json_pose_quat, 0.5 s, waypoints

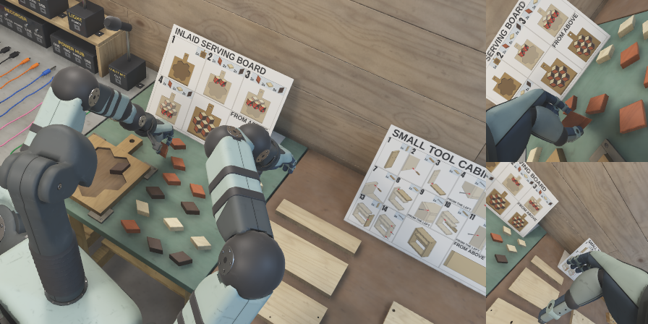R 504 -62 335, 0 0 -100, 100 0 0, 81, tips 13 -10 103, 18 89 104, 3 90 105, -11 90 102. L 567 345 68, 1 -1 -100, -99 -11 -1, 15, tips 13 -19 104, 13 -57 105, 5 -37 54, -9 -35 49. Base. Camera -114 -440 1145, 55 40 -73, 67 -73 10
{"right": {"position": [0.504, -0.062, 0.335], "rotation": [0.000, -0.707, -0.707, 0.002], "gripper": 0.081, "thumb": [0.013, -0.010, 0.103], "index": [0.018, 0.089, 0.104], "middle": [0.003, 0.090, 0.105], "ring": [-0.011, 0.090, 0.102]}, "left": {"position": [0.567, 0.345, 0.068], "rotation": [0.001, -0.745, 0.667, -0.006], "gripper": 0.015, "thumb": [0.013, -0.019, 0.104], "index": [0.013, -0.057, 0.105], "middle": [0.005, -0.037, 0.054], "ring": [-0.009, -0.035, 0.049]}, "base": [0.000, 0.000, 0.000]}

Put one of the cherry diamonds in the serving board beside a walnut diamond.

{"right": {"rotation": [0.000, -0.707, -0.707, 0.001]}, "left": {"position": [0.464, 0.406, 0.068], "rotation": [0.005, -0.617, 0.787, -0.005], "gripper": 0.000, "thumb": [0.014, -0.033, 0.101], "index": [0.015, -0.044, 0.101], "middle": [0.005, -0.037, 0.053], "ring": [-0.009, -0.036, 0.048]}}
